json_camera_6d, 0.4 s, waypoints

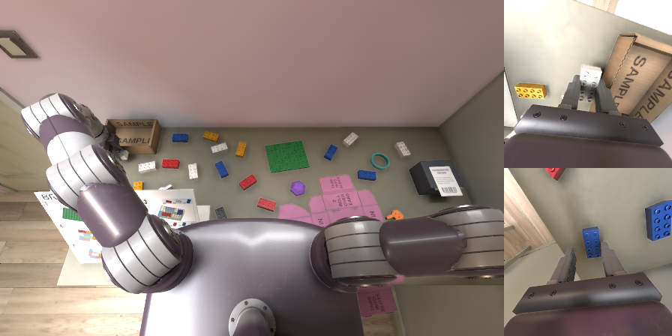R 685 292 738, 0 46 89, 20 -87 45, 48. L -517 -52 900, 0 45 90, -8 -89 44, 30. Base. Head 0 63. Camera 846, 0 -45 -89
{"right": {"position": [0.685, 0.292, 0.738], "rotation": [-0.979, -0.182, 0.090, 0.203, -0.872, 0.446], "gripper": 0.048}, "left": {"position": [-0.517, -0.052, 0.900], "rotation": [-0.997, 0.071, -0.040, -0.082, -0.892, 0.444], "gripper": 0.030}, "base": [0.000, 0.000, 0.000], "head": [-0.001, 1.099]}

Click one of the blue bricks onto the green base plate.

{"right": {"position": [0.686, 0.291, 0.738], "rotation": [-0.981, -0.174, 0.085, 0.194, -0.876, 0.442], "gripper": 0.048}, "left": {"position": [-0.462, -0.059, 0.879], "rotation": [-0.971, 0.212, -0.108, -0.238, -0.866, 0.440], "gripper": 0.001}, "base": [0.000, 0.000, 0.000], "head": [-0.002, 1.099]}
